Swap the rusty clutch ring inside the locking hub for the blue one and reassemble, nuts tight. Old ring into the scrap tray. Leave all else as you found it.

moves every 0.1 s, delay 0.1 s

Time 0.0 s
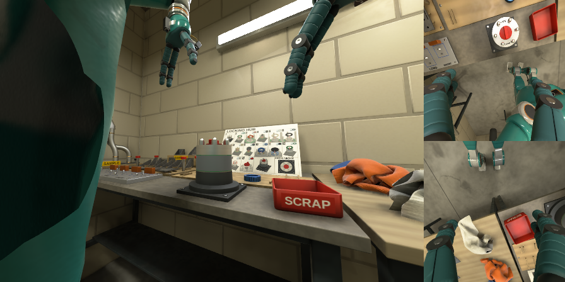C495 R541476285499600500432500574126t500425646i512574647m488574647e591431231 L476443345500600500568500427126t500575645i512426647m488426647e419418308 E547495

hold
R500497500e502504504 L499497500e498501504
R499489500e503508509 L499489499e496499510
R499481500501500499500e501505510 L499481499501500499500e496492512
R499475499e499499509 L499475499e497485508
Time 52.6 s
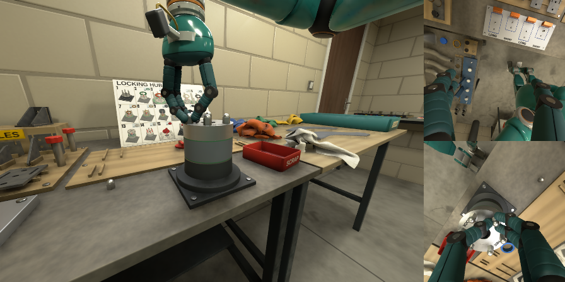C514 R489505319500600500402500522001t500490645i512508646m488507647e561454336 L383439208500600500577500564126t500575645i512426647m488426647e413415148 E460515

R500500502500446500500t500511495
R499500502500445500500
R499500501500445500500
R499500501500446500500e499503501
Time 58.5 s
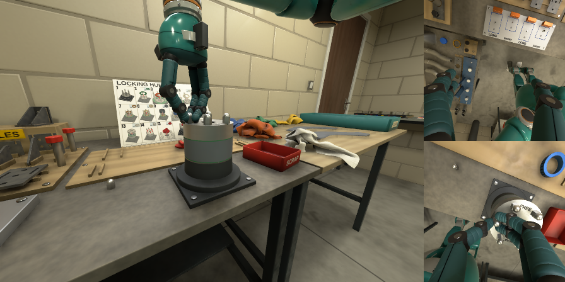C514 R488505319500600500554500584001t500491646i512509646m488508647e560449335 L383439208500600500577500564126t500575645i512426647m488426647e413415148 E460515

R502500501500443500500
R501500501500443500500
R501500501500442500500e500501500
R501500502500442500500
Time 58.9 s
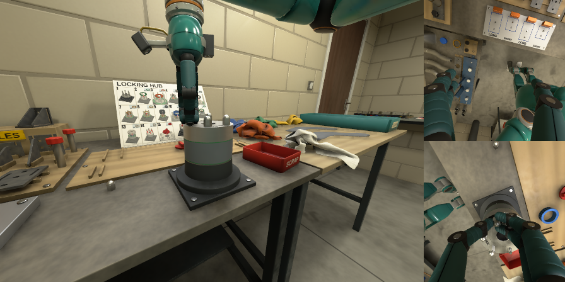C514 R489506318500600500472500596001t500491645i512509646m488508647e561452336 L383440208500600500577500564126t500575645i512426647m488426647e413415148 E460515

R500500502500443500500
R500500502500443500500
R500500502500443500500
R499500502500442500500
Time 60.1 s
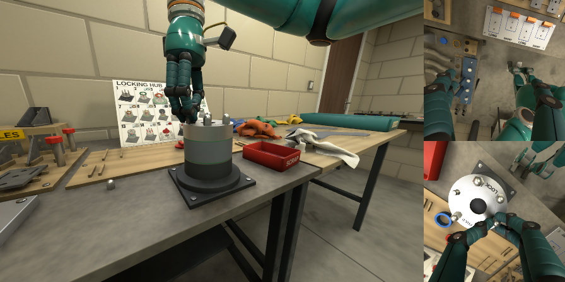C514 R489505320500600500476500403001t500491645i512509646m488508647e561458337 L383439208500600500577500564126t500575645i512426647m488426647e413415148 E460515

R498500499500443500500
R498499499500443499500e497503501
R499500499500442499500
R499500498500442500500
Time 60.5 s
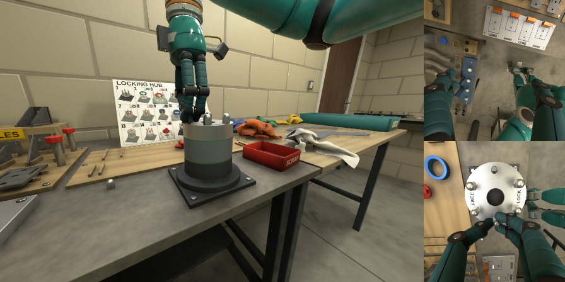C514 R488505320500600500559500419001t500491645i512509646m488508647e559459337 L383439208500600500577500564126t500575645i512426647m488426647e413415148 E460515

R500500499500446500500
R500500499501466500500
hold
R500500500500498500500
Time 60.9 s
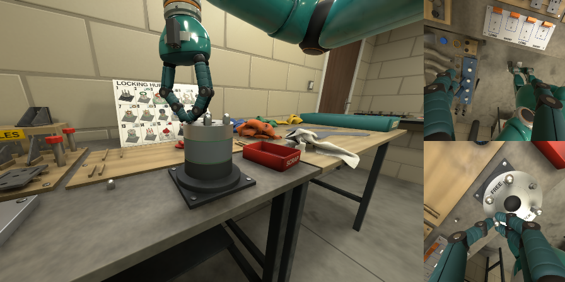C514 R488505319500600500598500478001t500491645i512509646m488508647e558462338 L383439208500600500577500564126t500575645i512426647m488426647e413415148 E460515

hold
hold
Rt500508497i500495498m500495498
R501500500500499500500t500503499i500498499m500498499
Rt500499500i500501500m500501500
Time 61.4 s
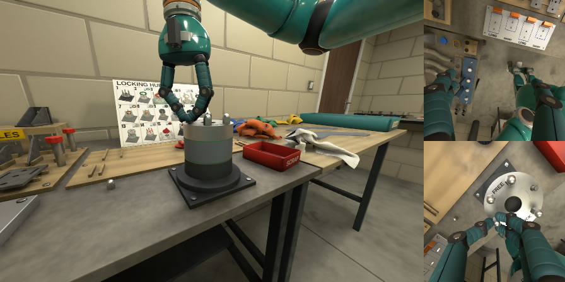C514 R488505319500600500598500480001t500491645i512509646m488508647e558462338 L383439208500600500577500564126t500575645i512426647m488426647e413415148 E460515

R501500500500505500500t500498500i500502500m500502500
R501499501500526500500t500497500i500504500m500504500e503494499
R501498501500546500500t500496499i500505500m500505500
R501498501500555501500t500494499i500508500m500508500
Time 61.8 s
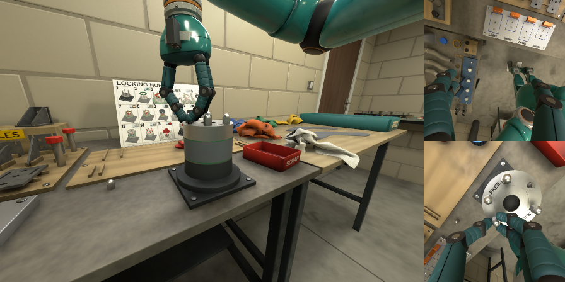C514 R488505319500600500594500465006t500488646i512511646m488510647e559461338 L383439208500600500577500564126t500575645i512426647m488426647e413415148 E460515

R501500501500557500500i500505501
R501500501500558500500t500497500i500502500m500503500e502493499
R500500500500558500500
R501500499500558500500
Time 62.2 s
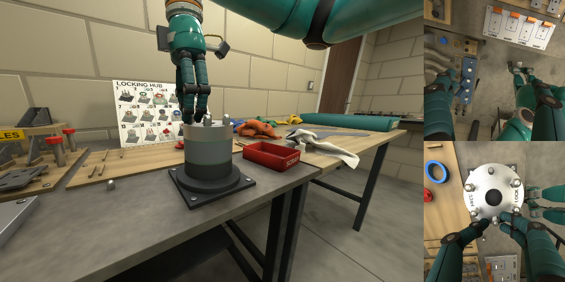C514 R488505320500600500535500406018t500482645i512517647m488517647e560458337 L383439208500600500577500564126t500575645i512426647m488426647e413415148 E460515

R501499500500557501500
R501500500500557501500e503492498
R501500499500558500500
R501500499500558500500
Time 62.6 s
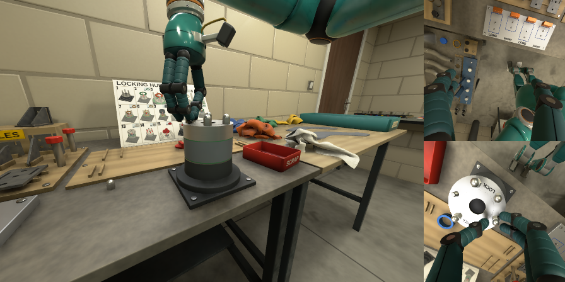C514 R489505320500600500451500413017t500482645i512517646m488517647e561456337 L383439208500600500577500564126t500575645i512426647m488426647e413415148 E460515

R500500499499557500500
R500500499499557500500
R500500499500558500500
R500500499500558500500e502494499
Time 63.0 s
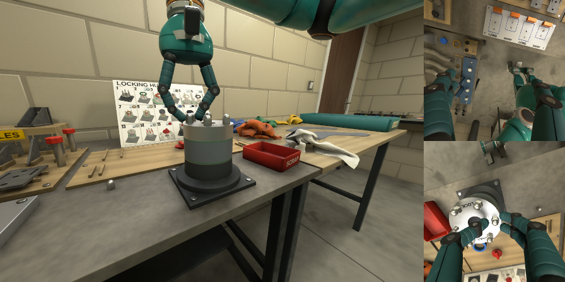C514 R489505319500600500402500482017t500482645i512517646m488517647e561455336 L383439208500600500577500564126t500575645i512426647m488426647e413415148 E460515

R500500499500557501500
R500500499500557500500
R499500500500558500500
R499500500500558500500e499492498
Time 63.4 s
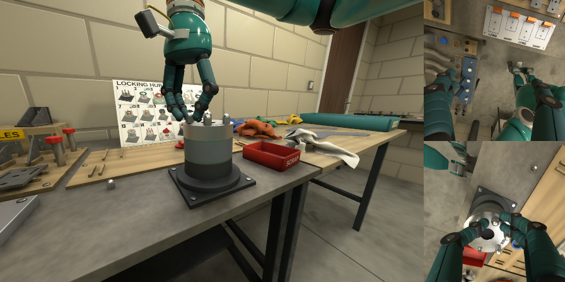C514 R489504319500600500423500563017t500482645i512517646m488517647e561452336 L383439208500600500577500564126t500575645i512426647m488426647e413415148 E460515

R499500500500558500500
R499500499500558500500
R499502499500557500500
R499501500500557500500
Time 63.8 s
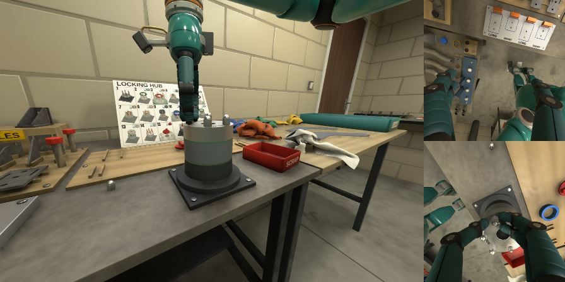C514 R489505319500600500500500600017t500482645i512517646m488517647e561450335 L383439208500600500577500564126t500575645i512426647m488426647e413415148 E460515

R499501500500554500500t500504500i500496500m500495500
R499500500500534500500
R500500500t500504500i500496500m500494500
Rt500504500i500496500m500494500
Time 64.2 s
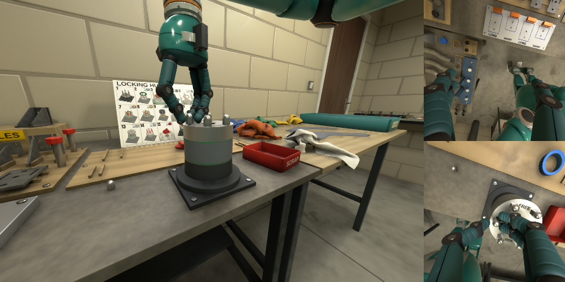C514 R488505319500600500566500576012t500485645i512514646m488514647e560450335 L383439208500600500577500564126t500575645i512426647m488426647e413415148 E460515

Rt500504500i500496500m500494499
Rt500504500i500496500m500494499
Rt500502500i500495500m500494499
Rt500501500i500499500m500499500
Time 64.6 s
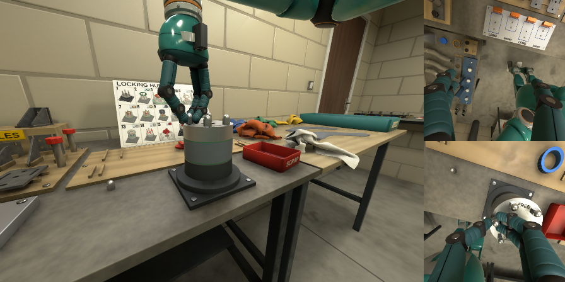C514 R488505319500600500566500575003t500488646i512510647m488508647e561450335 L383439208500600500577500564126t500575645i512426647m488426647e413415148 E460515

Rt500505498i500497498m500496498
Rt500509496i500495497m500494497
R499500500501496500500t500510495i500493497m500492496e499495499
R500500500501476500500t500508496i500495498m500494497
R501500500500455500500t500506498m500494498
R501500500499445500500i500496499
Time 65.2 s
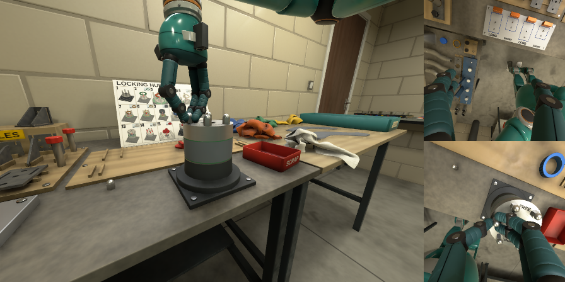C514 R488505319500600500554500584001t500490645i512509646m488508646e560448335 L383439208500600500577500564126t500575645i512426647m488426647e413415148 E460515

R501499500500442500500
R501500500500442500500t500508496i500495498
R501500501500442500500t500509496m500493497e501502500
R501500501500442500500t500510495i500494497m500492496
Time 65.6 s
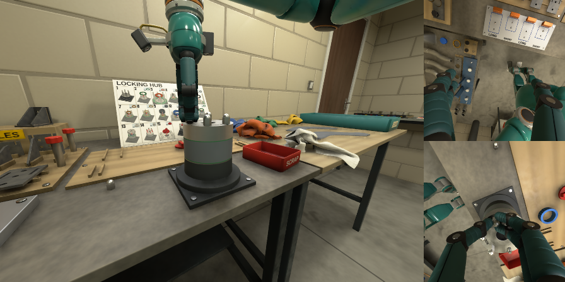C514 R489505319500600500472500596001t500490645i512509646m488507647e561451336 L383439208500600500577500564126t500575645i512426647m488426647e413415148 E460515

R501500501500443500500t500510496
R500500501500443500500
R500499502500442500500i500494498m500493497
R500499502500442500500e500501500
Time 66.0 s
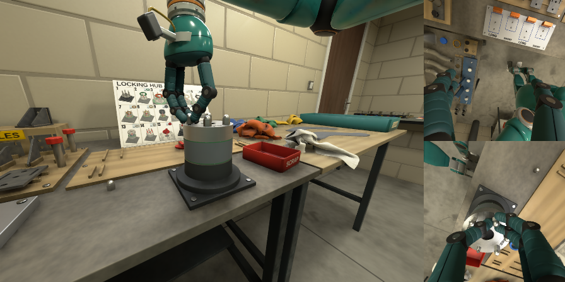C514 R489505319500600500409500541001t500490645i512508646m488507646e561453336 L383439208500600500577500564126t500575645i512426647m488426647e413415148 E460515

R500500502500442500500
R499500501500443500500
R499500501501443500500
R499500501501442500500
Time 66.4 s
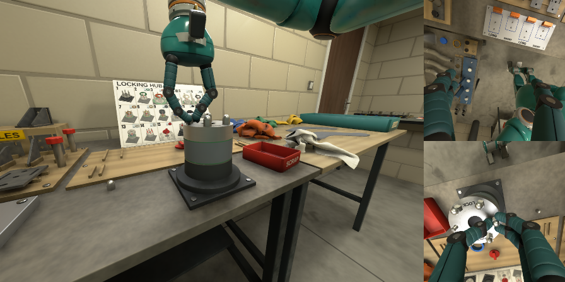C514 R489505320500600500410500456001t500490645i512508646m488507646e562455336 L383439208500600500577500564126t500575645i512426647m488426647e413415148 E460515

R498500501500442499500e496502501
R498500501500442499500
R498500500500442500500
R498500500500443500500
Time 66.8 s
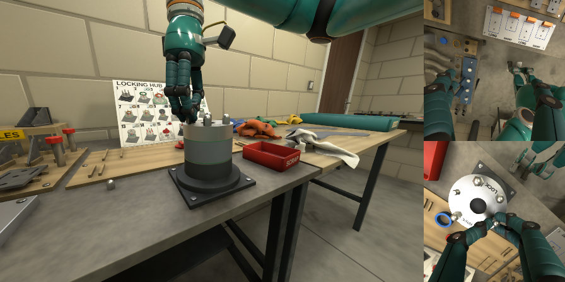C514 R489505320500600500476500403001t500490645i512509646m488507646e560457337 L383439208500600500577500564126t500575645i512426647m488426647e413415148 E460515

R498499500500443500500
R499500499500442500500e499504501
R499500499501442500500
R499499499501442500500
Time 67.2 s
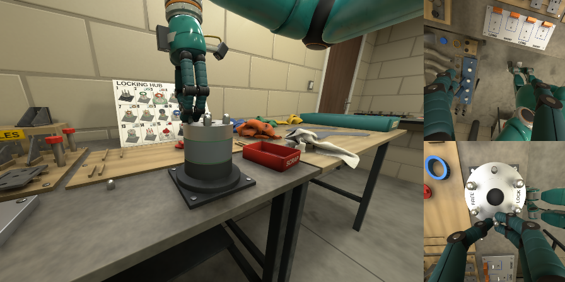C514 R488505320500600500559500419000t500490645i512509646m488507646e559459337 L383439208500600500577500564126t500575645i512426647m488426647e413415148 E460515

R499500499500446500500
R500500500500467500500
R500500500500489500500t500508497i500494498m500494498e500496499
Rt500507497i500495498m500495498
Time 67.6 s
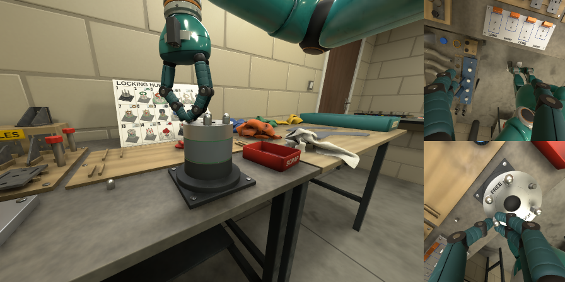C514 R488505319500600500598500478001t500490645i512509646m488507646e558461338 L383439208500600500577500564126t500575645i512426647m488426647e413415148 E460515

R500500501500500500500t500506497
hold
Rt500505498i500496499m500496499
R500500500500499500500t500502500i500499500m500499500
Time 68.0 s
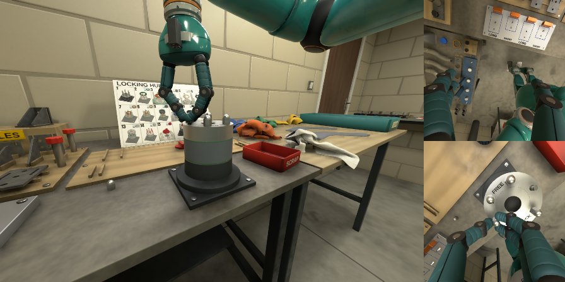C514 R488505320500600500598500480001t500490645i512509646m488508647e559460338 L383439208500600500577500564126t500575645i512426647m488426647e413415148 E460515

Rt500499500i500501500m500501500
Rt500498500i500502500m500502500
R501500500500505500500t500497500i500503500m500504500
R501500501500525500500t500496500i500505500m500505500
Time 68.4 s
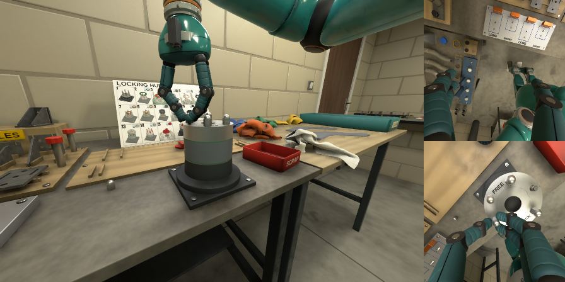C514 R488505319500600500598500480004t500488646i512511647m488509647e558460338 L383439208500600500577500564126t500575645i512426647m488426647e413415148 E460515

R501499501500546500500t500494500i500507500m500509500
R501499501500556500500t500496500i500505500
R501500501500558500500i500502500m500504500
R500500500500557501500
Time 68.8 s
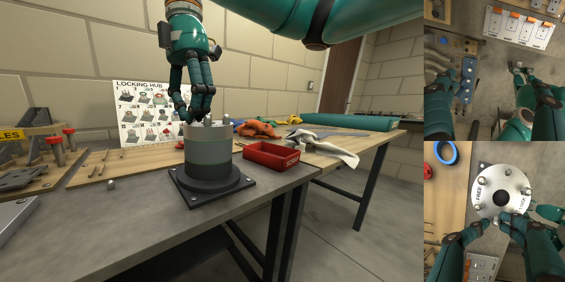C514 R488505320500600500563500422017t500483646i512517647m488517647e559460337 L383439208500600500577500564126t500575645i512426647m488426647e413415148 E460515

R500500500500557501500m500499500e504493499
R501500500500558500500
R502500500499558500500
R501500499500557500500
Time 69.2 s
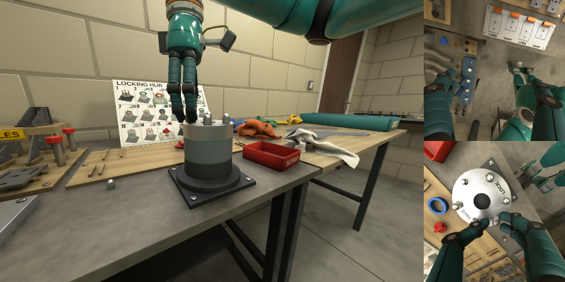C514 R489504320500600500481500402017t500483646i512516647m488517647e560457337 L383439208500600500577500564126t500575645i512426647m488426647e413415148 E460515

R501500499500557500500e502494499
R500500499500558500500
R500500499500558500500
R500500499500557500500
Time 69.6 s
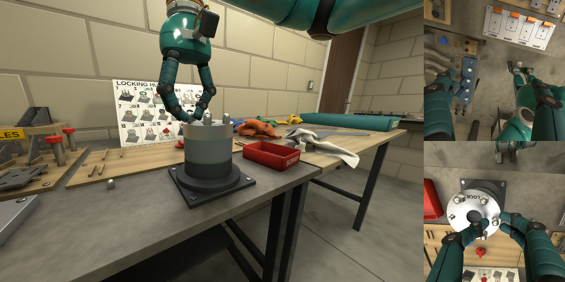C514 R489504320500600500413500451017t500483646i512516647m488517647e561455337 L383439208500600500577500564126t500575645i512426647m488426647e413415148 E460515

R501500499500557501500e502493498
R500500499500558501500
R500500499500558500500
R499500499499557500500
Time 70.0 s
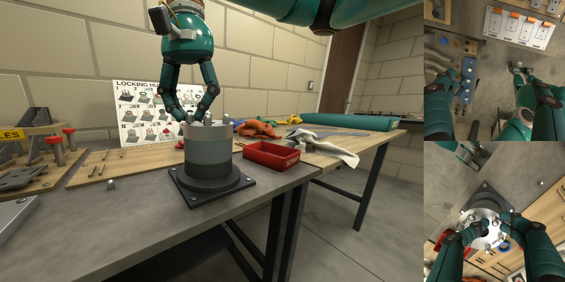C514 R489505319500600500407500536017t500483646i512516647m488517647e561453336 L383439208500600500577500564126t500575645i512426647m488426647e413415148 E460515

R499500500500558500500e501494499
R500500500500558500500
R500499499500558501500
R499500500500557501500
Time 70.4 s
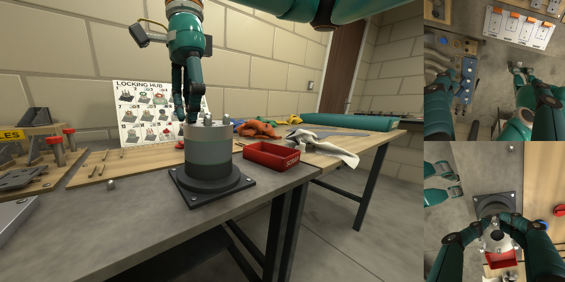C514 R489505319500600500467500595017t500483646i512516647m488517647e561451336 L383439208500600500577500564126t500575645i512426647m488426647e413415148 E460515

R499501500500557500500e499495499
R498501500500558500500
R498500500500554500500t500505500i500495500m500495500
R499500500500533500500m500494500
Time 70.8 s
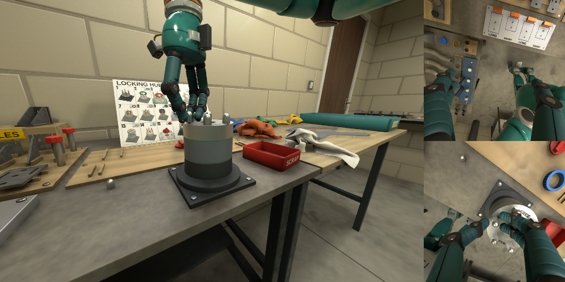C514 R488504319500600500551500586016t500483646i512516647m488516647e561449335 L383439208500600500577500564126t500575645i512426647m488426647e413415148 E460515

R500500500500512500500t500506500i500495500
Rt500506500i500494500m500494500
Rt500506500i500495500m500499500
Rt500500499i500494500
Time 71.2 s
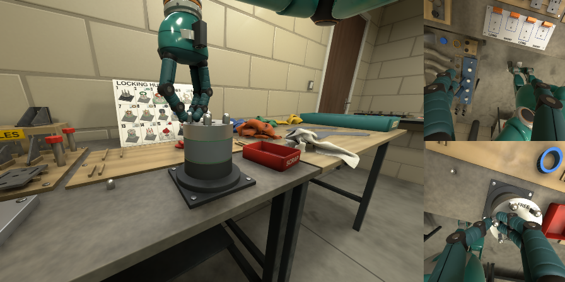C514 R488504319500600500567500574005t500489646i512510647m488511647e560449335 L383439208500600500577500564126t500575645i512426647m488426647e413415148 E460515

Rt500503499i500499500m500497499
Rt500506497i500496498m500493497
Rt500511496i500494497m500490497
Ri500494497m500491497
R500500500500496500500t500511495i500494497
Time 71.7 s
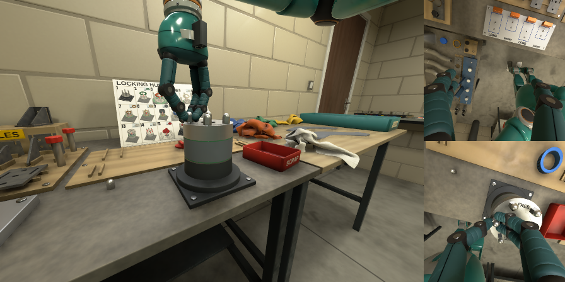C514 R488504319500600500567500574001t500490646i512508647m488509647e561449335 L383439208500600500577500564126t500575645i512426647m488426647e413415148 E460515

R501500500500477500500e502500500
R501500500500456500500
R501500500500447500500i500493497m500493497
R502500500500445500500t500511495e501502500
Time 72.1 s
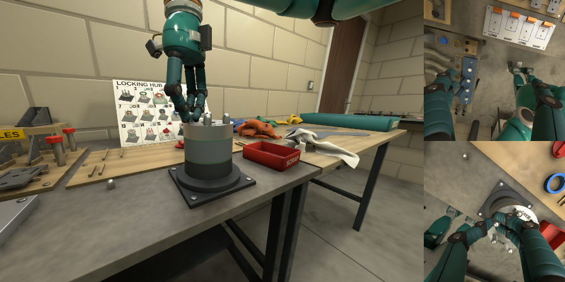C514 R488505319500600500528500596001t500490646i512508646m488509647e561449335 L383439208500600500577500564126t500575645i512426647m488426647e413415148 E460515

R502499501500445500500
R501499501500445500500
R501499501500445500500
R501499502500445500500
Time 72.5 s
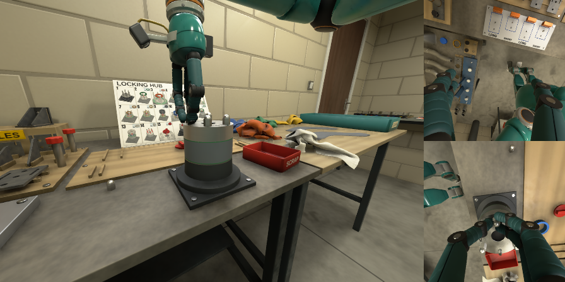C514 R489505319500600500448500585001t500490646i512508646m488509647e561451336 L383439208500600500577500564126t500575645i512426647m488426647e413415148 E460515

R501499502500445500500e499502500
R500498502500445500500
R500498502500445500500
R499498502500445500500
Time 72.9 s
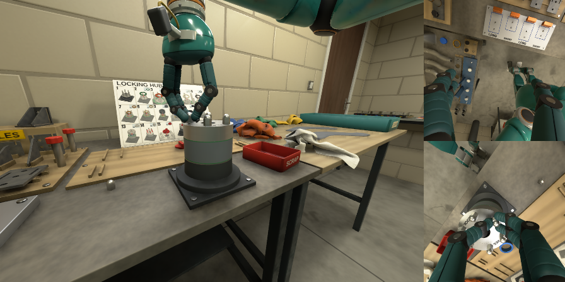C514 R489505319500600500402500519001t500490646i512508646m488508647e561453336 L383439208500600500577500564126t500575645i512426647m488426647e413415148 E460515

R499498502500445500500e498501500
R499498502500445500500
R498498501500445501500
R498498501500446501500
